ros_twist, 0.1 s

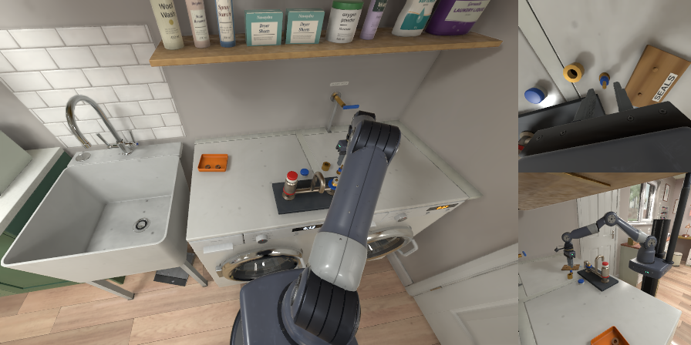R 585 -360 76, 0 0 -100, -4 -100 0, 35. Camera 19 139 722, 66 -11 -75, -17 -99 0

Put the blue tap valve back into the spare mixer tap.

twist: {linear: {x: 0.010, y: -0.002, z: -0.110}, angular: {x: 0.00, y: 0.00, z: 0.00}}
gripper: {position: 0.035}
